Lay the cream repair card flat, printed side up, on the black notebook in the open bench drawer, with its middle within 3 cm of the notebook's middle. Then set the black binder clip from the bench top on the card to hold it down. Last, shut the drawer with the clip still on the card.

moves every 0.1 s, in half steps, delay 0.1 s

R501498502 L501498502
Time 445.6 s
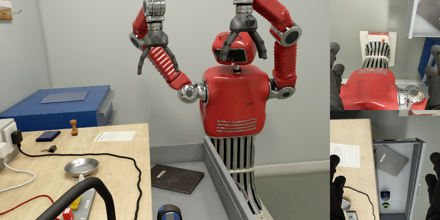C516 R490543545500600500600500507126t518426647i518574647m482574647r482426647e471513619 L570533527500600500400500493126t518574647i518426647m482426647r482574647e625514573

R496500502500498500500t500504500i500496500m500496500r500504500 L495502502499500503500t500496500i500504500m500504500r500496500
R490504498501492502500t500507500i500493500m500493500r500507500e485510491 L487510501499500507500t500493500i500508500m500508500r500492500
R480510494502484505500t500510500i500491500m500491500r500509500e476518485 L475524502498500516500t500490500i500510500m500510500r500490500
R471518489503476507500t500510500i500490500m500490500r500510500 L463540501498500525500t500490500i500510500m500510500r500490500
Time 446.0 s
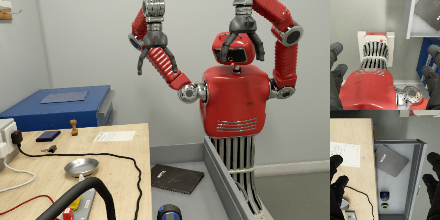C516 R489544544499600501599501510120t518432647i518568647m482568647r482432647e470514619 L568535527497600500400497493120t518568647i518432647m482432647r482567647e626514572

R466522487502468510500t500508500i500490500m500490500r500510500 L452554501499500533500t500492500i500510500m500510500r500490500e564510472
R460526485502464510500t500506500i500490500m500490500r500510500 L444560503499500538500t500494500i500510500m500510500r500490500e570530451
R456530484502462510500t500505500i500489500m500489500r500511500 L440566502498500540500t500495500i500511500m500511500r500489500e570540445
R455528483505462511500t500506500i500489500m500489500r500511500 L439564501496500541500t500494500i500511500m500511500r500489500e560538454
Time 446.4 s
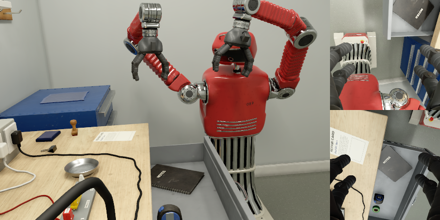C516 R481550541493600502594507533097t518443647i518555647m482555647r482445647e465518615 L557547527474597498404474493096t518557647i518445647m482445647r482555647e638516567

R454528485505460511500t500507500i500489500m500489500r500511500 L438566503496500541500t500493500i500511500m500511500r500489500e553536461
R456528484505460511500t500507500i500489500m500489500r500511500 L438568503496500541500t500492500i500511500m500511500r500489500e546538465
R456530484505462511500t500508500i500489500m500489500r500511500e484516489 L437570501499500542500t500492500i500511500m500511500r500489500e538542463
R456528484507462512500t500508500i500490500m500490500r500510500e495506493 L439568501498500540500t500492500i500511500m500511500r500489500
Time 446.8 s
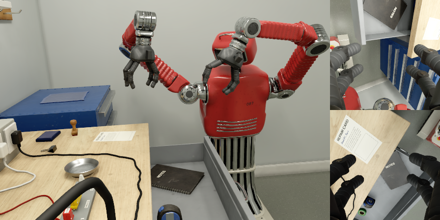C516 R473555538486599502583511555077t518450647i518543647m482543647r482457647e459523611 L545559528451587496413451494076t518550647i518457647m482457647r482543647e649524559

R456528484507462512500t500509500i500495500m500495500r500505500e503498497 L439568501496500541500t500491500i500511500m500511500r500489500
R453530483509462511500t500508500i500496500m500496500r500504500e498504495 L437570501496500541500t500492500i500506500m500506500r500490500
R455528483509462511500t500504500 L437570501498500540500t500491500i500505500m500505500r500495500
R456528484509462511500t500505500e489514490 L437570501498500540500t500490500i500505500m500505500r500496500
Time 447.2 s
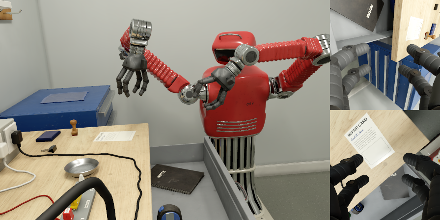C516 R462563534476597503561512578056t518462647i518534647m482534647r482466647e459524610 L530575528426567495433426495052t518538647i518469647m482469647r482529647e653533551

R456528484511464510500t500503499i500495499m500495499r500505499e498502495 L436570500496500541500i500501500m500501500r500498500
R456528484511464510500t500511498i500484496m500484496r500516496e499500494 L437570501496500541500t500491498i500516496m500516496r500484496
R456528484511464510500t500502500i500501500m500501500r500499500 L440564502497500538500t500498500i500502500m500502500r500499500
R454530485514462511500 L444562503497500534500t500496499i500504499m500504499r500498499
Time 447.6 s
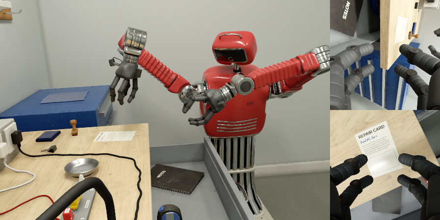C516 R453569530469595503538509592039t518470646i518524645m482524645r482476645e458526608 L517589528410544494456410497031t518526646i518479645m482479645r482520645e649543545

R456528484514464511500 L454548500497500528500t500500501i500494501m500494501r500507501
R461524486513468510500 L471530500498500521500e467528489
R469518490510476507500 L485514500499500512500e483520492
R479512492506482504500 Le494510496
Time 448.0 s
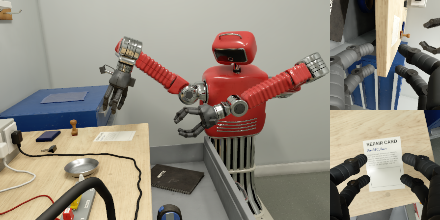C516 R445574527462592504516503599050t518467647i518532647m482533647r482467647e455529605 L509597527404528494472404498034t518526647i518476646m482476646r482525646e640549542

R488506497502490504500
R496500502501496502500
hold
R501496502
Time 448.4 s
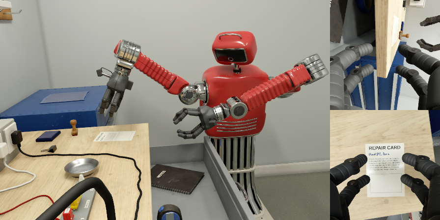C516 R442577526460591503508500600050t518467647i518533647m482533647r482467647e454530605 L508598527404526494474404499036t518526647i518474646m482474646r482526646e640551541

hold
hold
L499496503
R501494502 L499494503
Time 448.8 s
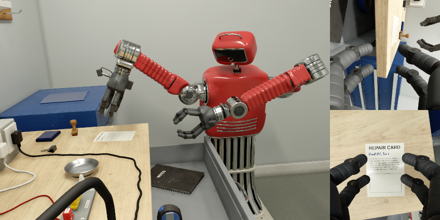C516 R442576526460591503508500600050t518467647i518533647m482533647r482467647e454530605 L508598527404526494474404499036t518526647i518474646m482474646r482526646e640551541

hold
hold
hold
R488506503
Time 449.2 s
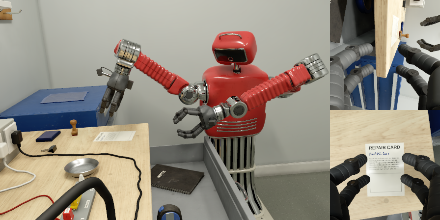C516 R442576526460591503508500600050t518467647i518533647m482533647r482467647e454530605 L508598527404526494474404499036t518526647i518474646m482474646r482526646e640550542

R474516505
R453530508
R438540508498500501500
R431548507
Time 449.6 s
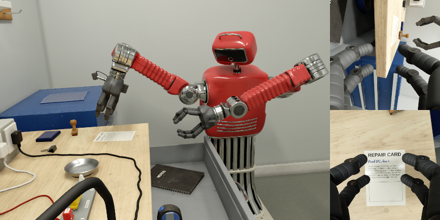C516 R437580526460591503508500600050t518467647i518533647m482533647r482467647e452533606 L508598527404526494474404499036t518526647i518474646m482474646r482526646e640550542

R433550506
R442550506
R454544505
R474532505
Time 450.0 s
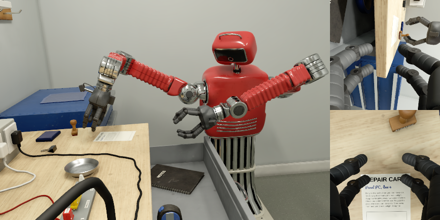C516 R422592527460591503508500600050t518467647i518533647m482533647r482467647e446541607 L508598527404526494474404499036t518526647i518474646m482474646r482526646e640550542

R486520504
R495510502
hold
hold
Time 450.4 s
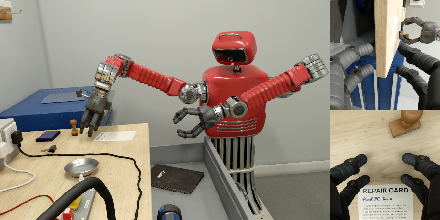C516 R419596527459591503508500600050t518467647i518533647m482533647r482467647e445544608 L508598527404526494474404499036t518526647i518474646m482474646r482526646e640550542

hold
hold
R501502502
R499506503
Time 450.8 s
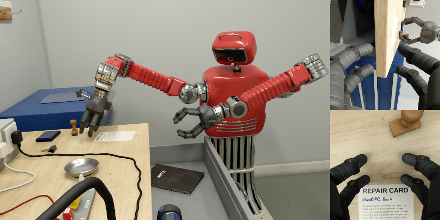C516 R420596527459591503508500600050t518467647i518533647m482533647r482467647e445544608 L508598527404526494474404499036t518526647i518474646m482474646r482526646e640550542

R499508503
R501508502
R501508502
R500508500
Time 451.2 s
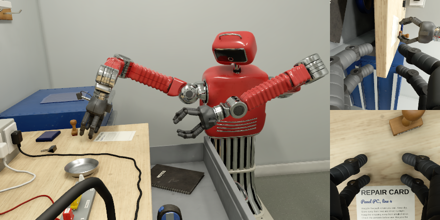C516 R420598527459591503508500600050t518467647i518533647m482533647r482467647e444545608 L508598527404526494474404499036t518526647i518474646m482474646r482526646e640550542

R501496502
hold
R498496501
hold
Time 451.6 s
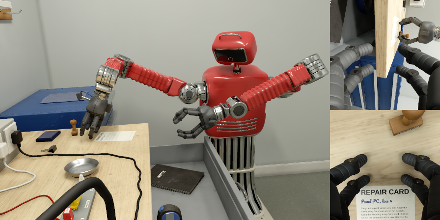C516 R420598527459591503508500600050t518467647i518533647m482533647r482467647e444545608 L508598527404526494474404498036t518526647i518474646m482474646r482526646e640550542

hold
R501498502
hold
R503500501
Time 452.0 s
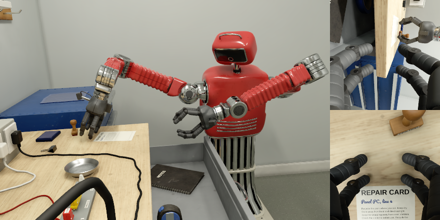C516 R420598527459591503508500600050t518467647i518533647m482533647r482467647e444545608 L508598527404526494474404499036t518526647i518474646m482474646r482526646e640550542

R507500501
R513502501
R523502498500498500500
R538502496500496500500
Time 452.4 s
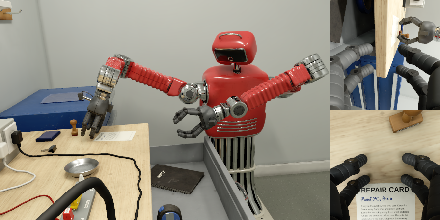C516 R421598527459591503508500600050t518467647i518533647m482533647r482467647e444545608 L508598527404526494474404499036t518526647i518474646m482474646r482526646e640550542

R548502494500494500500
R558502492500492500500
R562502492499490498500
R567502492501490497500
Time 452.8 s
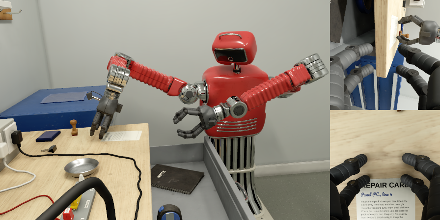C516 R431598526459591501503500600050t518467647i518533647m482533647r482467647e445543607 L508598528404526494474404499036t518526647i518474646m482474646r482526646e640550542

R566502495499490498500
R566502495500490500500
R558502498500492500500
R543502498500494500500
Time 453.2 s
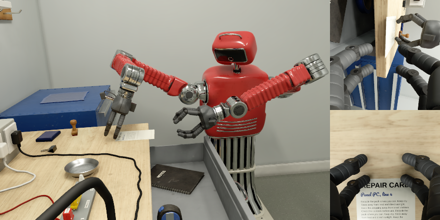C516 R444598524459591498496500600050t518467647i518533647m482533646r482467647e447540605 L508598528404526494474404499036t518526647i518474646m482474646r482526646e640550542

R528502499
R513502501501498497500r500499500
hold
hold
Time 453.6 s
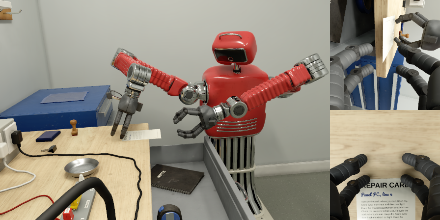C516 R449598524459591498494500600050t518467647i518533647m482533647r482467647e449538604 L508598527404526494474404499036t518526647i518474646m482474646r482526646e640550542

R501488502t500501500i500499500m500499500r500501500 L489502500t500498499
R501472502t500503500i500496500m500497500r500503500 L476506500t500495499i500504500m500504500r500496500
R495450498t500507498i500490498m500490498r500510498 L456514500t500495500
R487436495498502501500t500512497i500482496m500483496r500517496 L445518498i500504500m500504500r500496500
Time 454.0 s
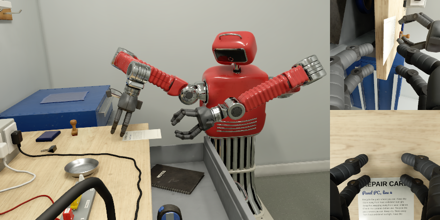C516 R449596524460591498494500600048t518468647i518532647m482532647r482468646e449538604 L506599527404526494474404498033t518524646i518475646m482475646r482525646e637551541

R467440484499502503500t500498500i500502500m500502500r500498500 L440520498t500497499i500505499m500505499r500495499
R444452472 L440516498t500499500i500500501m500500501r500500501
R423472460501502502500r500491502 L446508497t500501500i500500501m500500501r500500501
R408488451499504503500m500504501 L455502498t500501501
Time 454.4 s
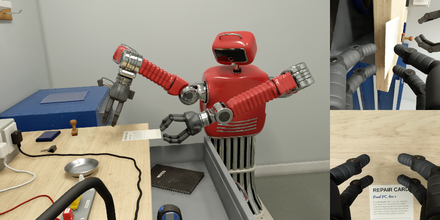C516 R443585520459591498494500600040t518471646i518526646m482527646r482473646e452534602 L494603527404526494474404499024t518520646i518480646m482480646r482520646e627558541

R401496445500504504500 L471500498
R397496445500504504500 L480498500t500499500i500502500m500502500r500498500
R398496447498504505500 Lt500495500i500506500m500506500r500494500
R400498446 L497496503t500494500
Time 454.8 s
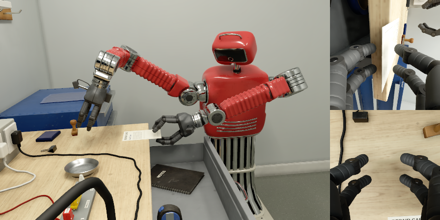C516 R421584508457590500498499600046t518469646i518530646m482531647r482470646e454535591 L487604526404526494474404499024t518520647i518480647m482480647r482520647e621562541

R405498448498502505500 Lt500495500i500506500m500506500r500494500
R416496454500504504500 Lt500495500i500506500m500506500r500494500
R436496465 L500496500t500495500i500506500m500506500r500494500
R460496478 Lt500495500i500506500m500506500r500494500
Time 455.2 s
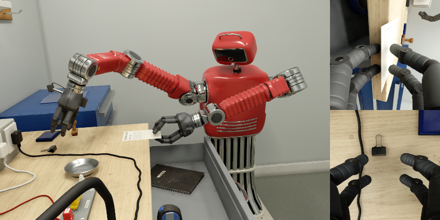C516 R402584498456590501501499600046t518469646i518530646m482531647r482470646e459540575 L486603526404526494474404499010t518513647i518487647m482487647r482513647e620562541

R478496490 Lt500495500i500506500m500506500r500494500
L501494502t500495500i500506500m500506500r500494500
L501486502t500499500i500502499m500502499r500498499
R501496502498500501500 L503472503t500496498i500508496m500508496r500492496
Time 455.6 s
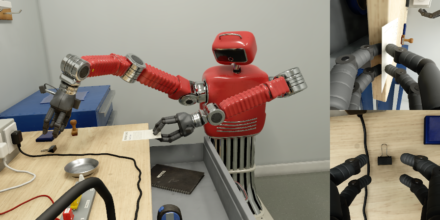C516 R398584495455589501500499600046t518469646i518530646m482531647r482470646e461543568 L486603526404526494474404499000t518507647i518493648m482493648r482507648e620562541

L517454503t500491495i500515492m500515492r500485492
L530446504t500487493i500519490m500520490r500480490
R501498502 L537452504m500519490r500481490
L533466505
